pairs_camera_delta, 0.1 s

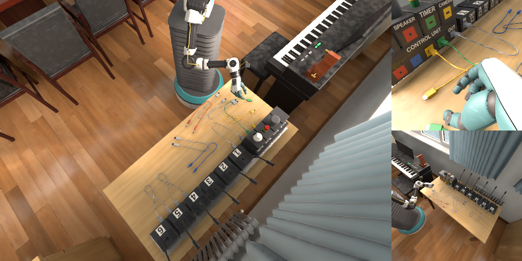R 330 -239 1270, 63 53 57, -42 85 -32, 17, tips 15 24 125, 15 69 125, 6 43 74, -10 41 66, -21 39 59. Base. Camera 1199, 0 -35 -94

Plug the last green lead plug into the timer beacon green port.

position x=-1 y=-10 z=+19 rotation rx=+0.2 ry=-1.6 rz=-5.3 grip=+1 thumb thumb_x=+0 thumb_y=+0 thumb_z=+0 index index_x=+0 index_y=+0 index_z=+0 middle middle_x=+0 middle_y=+0 middle_z=+0 ring ring_x=+0 ring_y=+0 ring_z=+0 little little_x=+1 little_y=+0 little_z=-1 | base forward=+0 left=+0 turn_left=+0.0
